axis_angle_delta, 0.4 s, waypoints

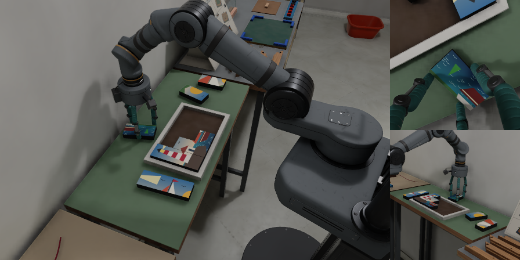R 660 140 27, 1 1 -100, -53 85 0, 77. Base. Camera 57 612 756, 43 -56 -71, -80 -60 -1

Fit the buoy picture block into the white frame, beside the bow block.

position: -0.8 -0.8 3.9; rotation: 0.00 -0.02 1.00 3.3; gripper: 7.3
base: 0.0 0.0 0.0
